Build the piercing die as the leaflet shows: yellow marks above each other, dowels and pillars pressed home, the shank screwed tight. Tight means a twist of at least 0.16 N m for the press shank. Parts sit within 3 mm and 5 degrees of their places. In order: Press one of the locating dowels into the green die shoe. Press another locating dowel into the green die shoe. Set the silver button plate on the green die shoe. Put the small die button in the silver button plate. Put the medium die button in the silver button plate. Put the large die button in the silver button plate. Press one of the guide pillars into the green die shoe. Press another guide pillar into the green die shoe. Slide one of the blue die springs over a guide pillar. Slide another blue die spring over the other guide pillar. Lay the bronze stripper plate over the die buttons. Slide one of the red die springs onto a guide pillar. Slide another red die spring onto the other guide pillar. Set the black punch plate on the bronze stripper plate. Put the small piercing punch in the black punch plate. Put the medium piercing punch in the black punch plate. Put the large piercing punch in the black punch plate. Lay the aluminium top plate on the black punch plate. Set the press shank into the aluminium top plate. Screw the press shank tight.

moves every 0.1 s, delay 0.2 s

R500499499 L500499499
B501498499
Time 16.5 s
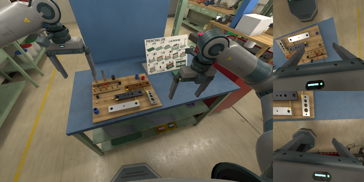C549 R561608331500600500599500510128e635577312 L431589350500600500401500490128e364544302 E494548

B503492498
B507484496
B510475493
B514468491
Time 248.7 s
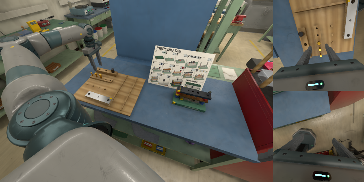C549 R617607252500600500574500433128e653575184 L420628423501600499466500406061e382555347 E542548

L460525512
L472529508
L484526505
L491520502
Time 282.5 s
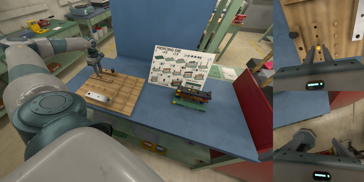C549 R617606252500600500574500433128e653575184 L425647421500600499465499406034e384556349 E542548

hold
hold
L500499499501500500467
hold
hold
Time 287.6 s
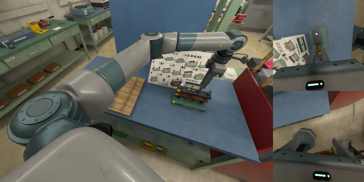C549 R617606252500600500574500433128e652574184 L601619359500600500465500406019e516557362 E542548

hold
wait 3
L497499501
L496499501
hold
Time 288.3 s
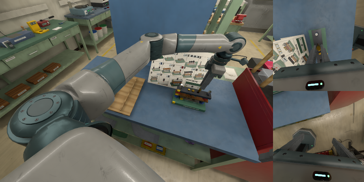C549 R617606252500600500574500433128e652574184 L601620359500600500465500406019e516557362 E542548

hold
L498499500
hold
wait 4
L499502500
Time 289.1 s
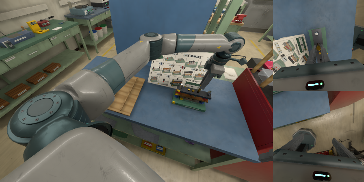C549 R617606252500600500574500433128e652574184 L601620360500600500465500406019e515557363 E542548

L499506500
L499508500
L498508500
L498505500
hold
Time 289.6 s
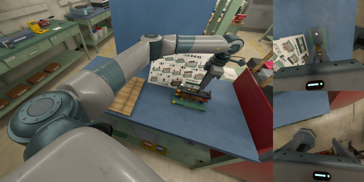C549 R617606252500600500574500433128e652574184 L601622360500600500465500406019e515559363 E542548

hold
hold
hold
L499505500
L498511500
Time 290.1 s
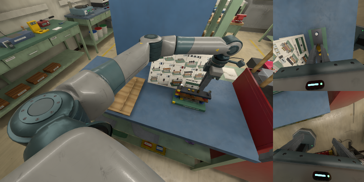C549 R617606252500600500574500433128e652574184 L601623360500600500465500406019e515559363 E542548

L498519499
L498524499
L498522500
L499517500
